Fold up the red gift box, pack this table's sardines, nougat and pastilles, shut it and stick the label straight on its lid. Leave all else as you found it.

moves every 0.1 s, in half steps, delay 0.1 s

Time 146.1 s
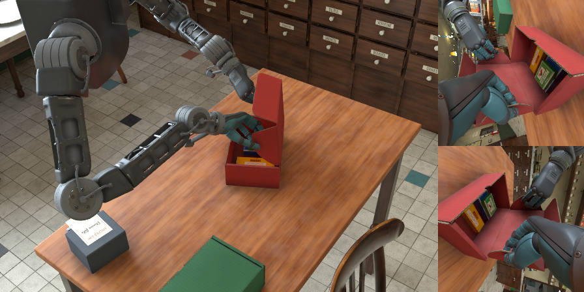C540 R512742533578555471534501594000t516537623i524549624m504552624r488553621e399720466 L522742586584555503498498600000t517464623i523451625m504446623r487443620e441716688

R470552499489496459500 L472548509497504456500t501483494
R475554495489492459500 L478550508499506457500t502482494i498514494m500502500
R478554496488492462500t503518493r500498499 L482550510501506458500
R483540497490496475500 L487538509502504474500
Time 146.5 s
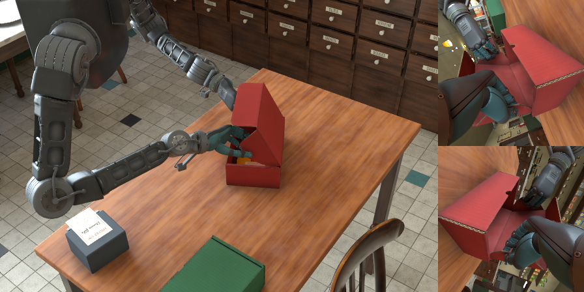C540 R507750533592527472529498596000t515537623i524549624m504552624r488553621e379725478 L517750587596527498502502600000t516464624i521452625m504448623r487443620e417724682

hold
Rt504517493i495488494r500499500
hold
Lt502487495i499511495
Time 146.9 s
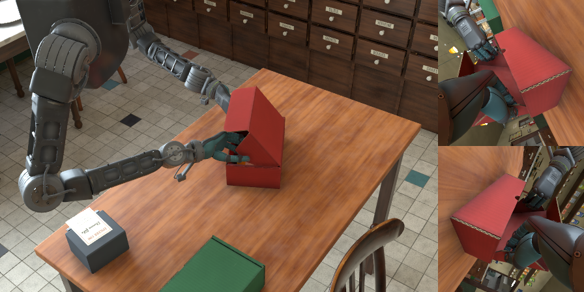C540 R506752533593523472529498596000t515538623i518550624m504553624r487553621e376726482 L516752588597523497503501600000t516464624i520451625m504448623r487443620e412725680

Lt501495499i500504499
Lt500501500i500499500m500499500r500499500
Lt500503500i500496501m500496500r500496500
L502504503t500505499i500493501m500494500r500494500
L502504503502500499500t500517500i500474499m500484501r500488501
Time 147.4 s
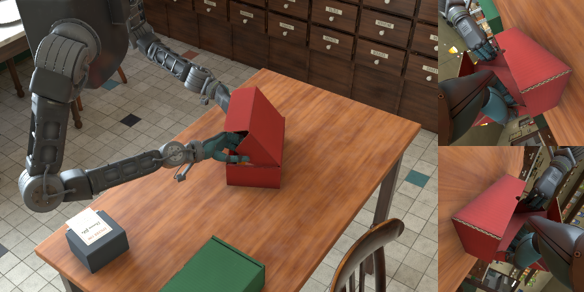C540 R506752533593523472529499596000t514537623i517550624m504552624r487553622e376726482 L516752588597523497503501600005t516467624i520450625m504445623r487440620e412725680

Lt500527500i500461497m500473502r500475502
R501502497 Lt500526501i500461496m500476503r500477502
Lt499515500i501479499m500483501r500485501
Li501495501m500489500r500491499
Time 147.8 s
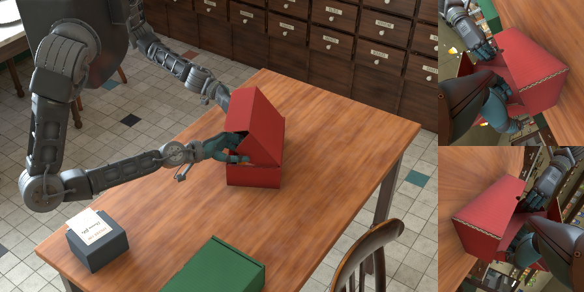C540 R506752533593523472529499596000t514537623i517550624m504552624r487553622e376726482 L516753588597523497503501600066t515494625i520408624m504418626r487415622e412725680

Rt507516494m500497498
hold
hold
hold
L496500501
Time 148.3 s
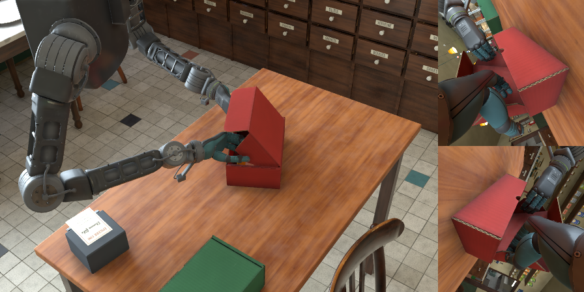C540 R506752533593523472529499596000t514537623i517550624m504552623r487553621e376726482 L516753588597523497503501600070t515495624i521410625m504411625r487410621e412725680

L472498502501500504500
L446498506501500509500
L432496510502500511500
L438494519502498513500
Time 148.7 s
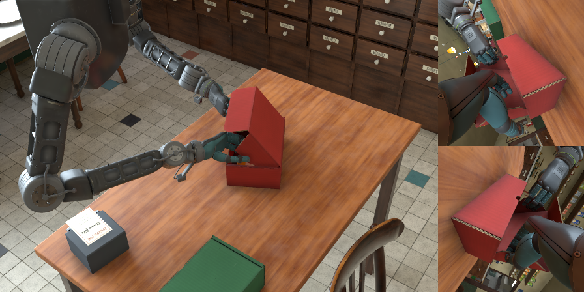C540 R506752533593523472529499596000t514537623i517550624m504552623r487553621e376726482 L507752589596528497503500600070t515495624i521410625m504411625r487410621e407722684

Ri502486494m500498499 L467490547503498525500e515446567
L498484579504500538500e572412605
L521474595503500547500
Ri496489495 L528468587499500552500
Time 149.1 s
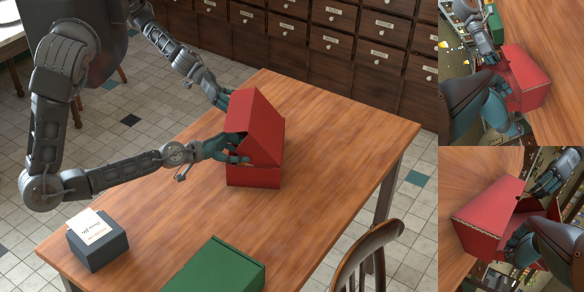C540 R506752533593523472529498596000t517537623i525549625m504552623r487553621e376726482 L503750603586550498503498600070t515495624i521410625m504411625r488403621e418705703

L534458559487494552500r500508501
L535448529475490551500
Rt505518494i499486494m500497500 L531446503466486550500r500501500
Rt505517494i500485493m500497499 L533444495462484548500
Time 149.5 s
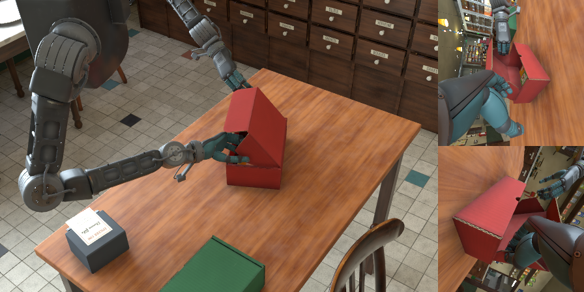C540 R506752533593523472529499596000t515537623i520550625m504552624r487553622e376726482 L510740611563577493495513599070t515495624i521410625m504411625r487411622e436682713

L532444493462486548500
L530444491462486548500
L531444488465482548500
Rt507513496i503488495m500499500r500500501 L525446480470476548500
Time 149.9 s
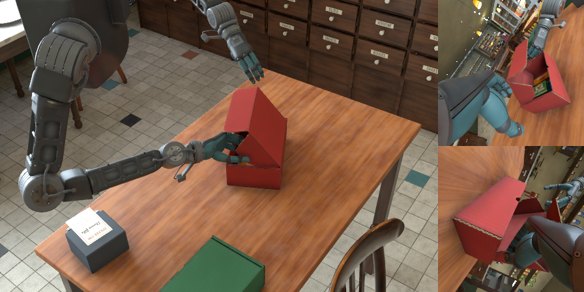C540 R506752533593523472529499596000t514537624i517549624m504552624r487553621e376726482 L516729609536590477475533591070t515495624i521410625m504411625r487410621e443674714

Rt507512496 L519452468482470544500
Rt507515495i501487494r500499500 L511460456494464541500
Rt505517493i497488494m500498499r501496498 L503468444505458535500
Rt504519493r501495498 L497474436516454530500e570586425
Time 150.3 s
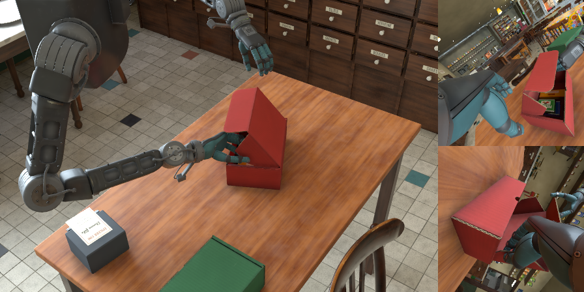C540 R506752533593523472529499596000t517537624i522549625m504552624r487553622e376726482 L517720600514596476444527579070t515495624i521410625m504411625r487410621e450686707

Ri497487494m501497499r500496498 L494478431525452529500
Rt505518493i499485493r500497499 L493480430528452530500
L491484426529452528500
L488486419528454527500
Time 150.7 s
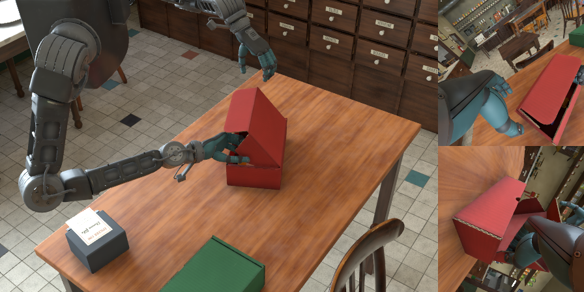C540 R506752533593523472529499596000t516537624i520549625m505552624r487552622e376726482 L515717586496600497418499557070t515495624i521410625m504411625r487410621e470701682

L484490406522466521500
L480498397513480513500
L481514402508492504500
L483528412
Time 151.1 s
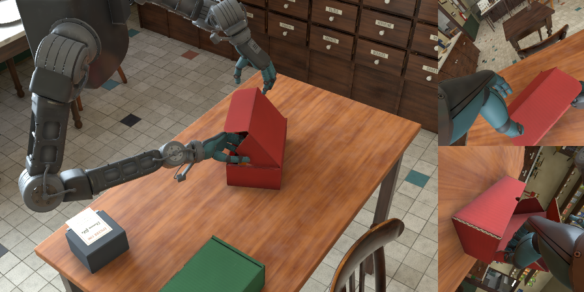C540 R506752533593523472529499596000t516537624i521549625m505552624r487552622e376726482 L511716566486599507410484541070t515495624i521410625m504411625r487410621e483703654

L489546442500500500500
L495558472
L498548494
L498522501
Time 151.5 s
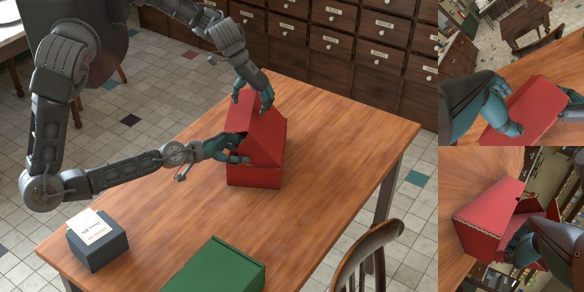C540 R506752533593523472529499596000t516537624i521549625m505552624r487552622e376726482 L510726558485599507410484541070t515495624i521410625m504411625r487410621e481707649

L501504502
hold
L500500500
hold
Rt503512496i499491496m500498499r500498499 L500502500t500499500i500501500m500501500r500501500
Rt501503499i500498499m500499500r500499500 L501508502
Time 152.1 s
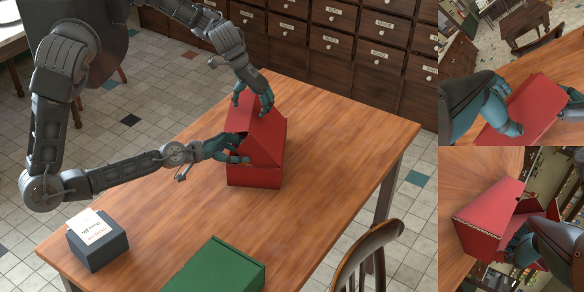C540 R506752533593523472529499596000t516537624i521549625m505552624r487552622e376726482 L510727558486599507410484541070t515495624i521410625m504411625r487410621e481707649

R493502500t500498500i500502500m500502500r500502500 L501514502499500498500
R470502506t500497500i500504500m500504500r500504500 L501518502498502497500
R445500511501500497500t500494500i500509500m500508500r500509500 L501518502498502497500e496500515
R433500515t500484500i500517501m500516501r501513500 L501518504499502496500
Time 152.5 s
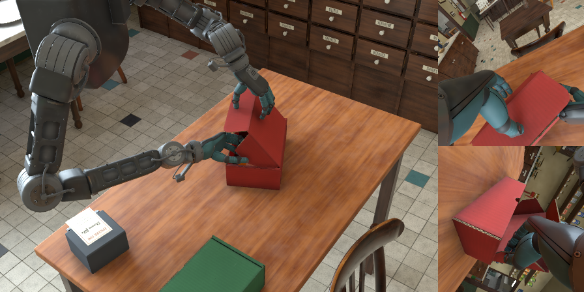C540 R502752533593523472529499596005t516534624i521552625m505554624r487555622e369724484 L510730558487599506410486542068t515495624i521411625m504412625r487411621e480708651

R437496504499500496500t500488500i500516500r501509499 L503518505498500494500
R455492466t500494500i500511500m500510500r500509499 L504518502
R468488429r500506500 L501520502497502495500
R481484406 L500522500495502489500
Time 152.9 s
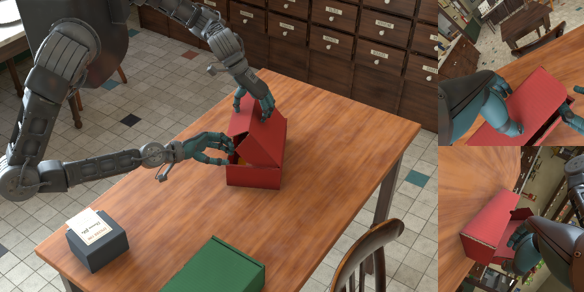C540 R490751530594521472529498596032t516522624i521569625m505569625r488568621e357718485 L511733559490599505410489543068t515495624i521411625m504412625r487411621e479708654

R491480402t499501500 L498526501493500486500i500501500
R503466406 L497528502491500484500
R515452412 L498528501493500483500t500499501i500501501
R525440420 L502526499495500489500
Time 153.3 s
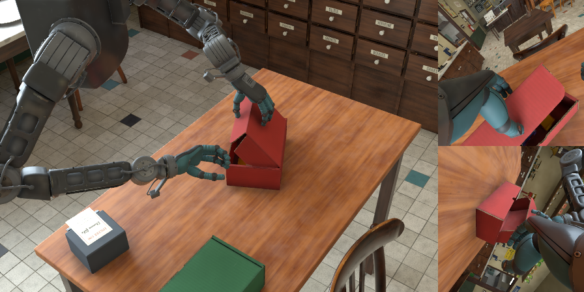C540 R489745510594521472529498596032t515523624i521570625m505570625r488570622e356708471 L511738559500600500410500543069t515496624i521411625m504412625r487411621e475711658

R530436424 L506526498497500495500i500502501
R531434425 L512526499i500501500r500505500
R530436424 L512526499499500496500t501491500i500504500m500502500
R528436425 L504526499496500491500
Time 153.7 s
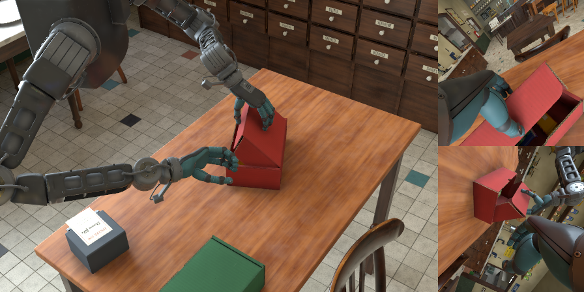C540 R496732494594521472529498596032t515523624i521570625m505570625r488570622e361696456 L513743559504600498410505543071t515498625i521411626m504412625r487413621e473712659

R526444436 L494528502494500487500t500491500
R516466463 L486528505493500486500t500494500r500501500
L482526505494500485500
L477526506494500487500
